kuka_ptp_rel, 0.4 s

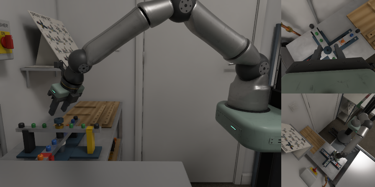R joints -18 53 -11 73 -29 31 -115, 776 71 175, 50 -28 -82, -49 -87 0, 42. Torso joints 505. Base. Camera 477 774 403, -1 -97 -23, -100 0 1

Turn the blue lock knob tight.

PTP_REL {A1 2.57, A2 -0.78, A3 0.51, A4 1.48, A5 -0.32, A6 -1.75, A7 -1.69}
SET_base({forward 0.1, left 27.0, turn_left -0.09})
